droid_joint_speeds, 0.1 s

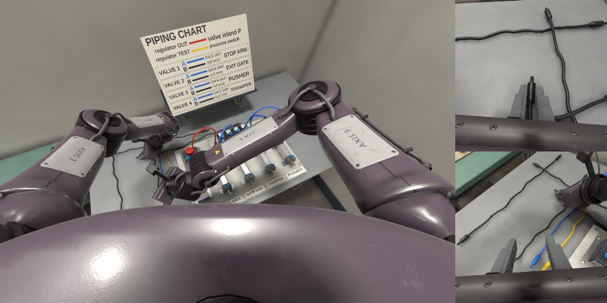R joints 78 -5 -119 103 -18 -39 -76, 291 248 990, 25 67 -70, 94 -35 0, 43. L joints 66 17 -130 42 -75 -16 49, 478 427 836, -12 71 -69, 99 16 0, 11. Torso joints 874. Base. Head 0 62. Camera 119 1 1566, 47 0 -88, 0 -100 0

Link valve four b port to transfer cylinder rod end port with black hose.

[0.00, 0.00, 0.00, 0.03, 0.00, -0.03, 0.00, 0.61, 0.53, 0.69, 0.21, 1.19, 0.05, -0.15, 0.21, 1.00, -0.001, 0.000, 0.000, 0.00, 0.00, 0.00]
